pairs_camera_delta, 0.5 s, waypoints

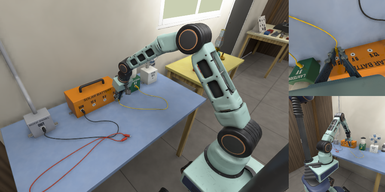R -165 12 973, -29 58 76, -73 38 -57, 11. Base. Camera 680, 6 -79 -61

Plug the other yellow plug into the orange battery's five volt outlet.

position x=-10 y=-19 z=+23 rotation rx=+0.0 ry=-0.1 rz=+0.1 grip=-11 | base forward=+0 left=+0 turn_left=+0.0
